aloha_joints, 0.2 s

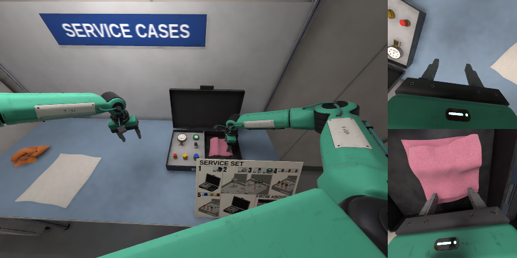R joints 80 52 -114 90 -97 58 -33, 582 -363 30, 0 0 -100, 96 -28 0, 74. L joints 106 32 -122 95 -78 66 -122, 621 178 222, 1 0 -100, -3 100 0, 65. Torso joints 778. Base. Head -14 46. Camera 135 -21 721, 67 -17 -72, -25 -97 0
[1.855, 0.565, -2.126, 1.653, -1.357, 1.158, -2.133, 0.59, 1.401, 0.903, -1.990, 1.562, -1.694, 1.019, -0.570, 0.67, 0.778, 0.000, 0.000, 0.000, -0.251, 0.799]

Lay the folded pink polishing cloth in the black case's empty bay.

[1.855, 0.564, -2.126, 1.652, -1.357, 1.158, -2.134, 0.59, 1.399, 0.902, -1.990, 1.560, -1.694, 1.017, -0.572, 0.67, 0.778, 0.000, 0.000, 0.001, -0.251, 0.799]
